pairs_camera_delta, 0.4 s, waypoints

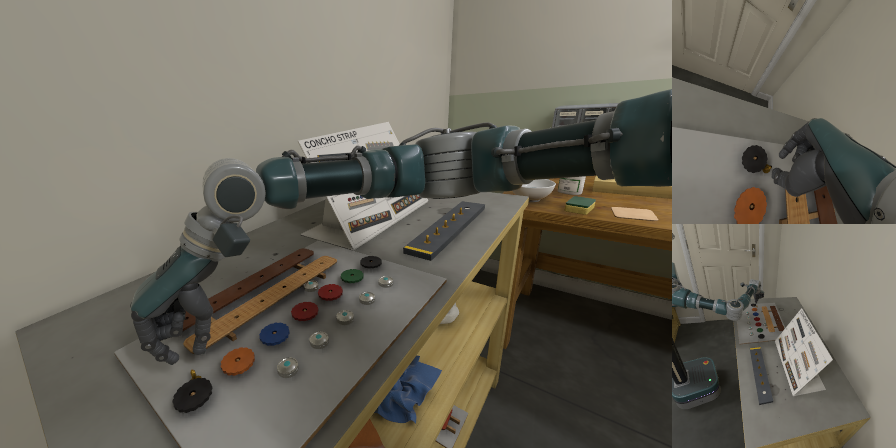R -198 165 405, 9 92 37, -91 23 -35, 7, tips 15 31 124, 16 62 125, 7 43 74, -10 40 66, -22 39 59. Base. Camera 352, -9 -92 -37

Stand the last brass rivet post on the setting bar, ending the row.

position x=+2 y=+35 z=+15 rotation rx=+0.5 ry=-0.3 rz=+0.6 grip=-1 thumb thumb_x=+0 thumb_y=+1 thumb_z=+0 index index_x=+0 index_y=-1 index_z=+0 middle middle_x=+0 middle_y=+0 middle_z=+0 ring ring_x=+0 ring_y=+0 ring_z=-1 little little_x=+0 little_y=+0 little_z=+0 | base forward=+0 left=+0 turn_left=+0.0
